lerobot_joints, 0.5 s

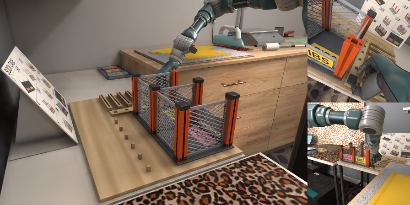R joints 43 84 -74 104 57 -26 49, 478 -373 63, 1 20 -98, 99 -12 -2, 19, tips 15 23 124, 15 70 125, 6 43 74, -10 41 65, -22 39 59. Torso joints 668. Base. Camera 1011 380 401, -48 -79 -39, -85 52 -1
{"j1.pos": 43.1, "j2.pos": 83.5, "j3.pos": -73.7, "j4.pos": 103.8, "j5.pos": 56.6, "j6.pos": -26.5, "j7.pos": 48.7, "grip.pos": 19, "thumb_x.pos": 15.1, "thumb_y.pos": 23.2, "thumb_z.pos": 124.0, "index_x.pos": 15.1, "index_y.pos": 70.3, "index_z.pos": 125.1, "middle_x.pos": 6.4, "middle_y.pos": 43.2, "middle_z.pos": 73.7, "ring_x.pos": -9.9, "ring_y.pos": 40.7, "ring_z.pos": 65.4, "little_x.pos": -21.6, "little_y.pos": 39.4, "little_z.pos": 59.3, "t1.pos": 667.9, "forward.pos": 0.0, "left.pos": 0.0, "turn_left.pos": 0.0}

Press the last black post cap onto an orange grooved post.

{"j1.pos": 46.1, "j2.pos": 81.2, "j3.pos": -79.7, "j4.pos": 101.5, "j5.pos": 51.2, "j6.pos": -23.7, "j7.pos": 53.6, "grip.pos": 20, "thumb_x.pos": 15.2, "thumb_y.pos": 22.6, "thumb_z.pos": 124.0, "index_x.pos": 15.1, "index_y.pos": 70.0, "index_z.pos": 125.0, "middle_x.pos": 6.2, "middle_y.pos": 43.3, "middle_z.pos": 73.3, "ring_x.pos": -10.0, "ring_y.pos": 40.8, "ring_z.pos": 65.6, "little_x.pos": -20.8, "little_y.pos": 39.5, "little_z.pos": 59.5, "t1.pos": 668.6, "forward.pos": 0.0, "left.pos": 0.0, "turn_left.pos": 0.0}
